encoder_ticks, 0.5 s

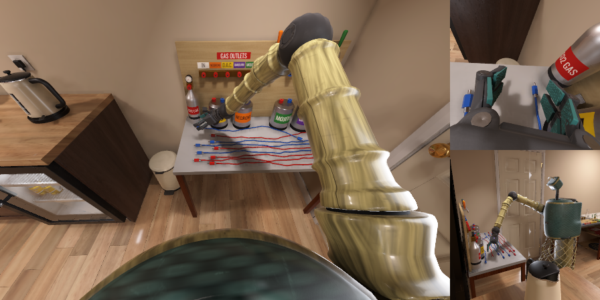R joints 118 5 19 85 85 -25 37, 937 55 112, 43 69 -59, 88 -47 10, 77. Torso joints 557. Base. Camera 130 -10 686, 69 -8 -72, -12 -99 0
3393,2101,2267,3014,3019,1768,2469,77,557,0,0,2048

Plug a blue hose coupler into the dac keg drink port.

3327,2052,2242,2862,2973,1745,2669,60,557,0,0,2048
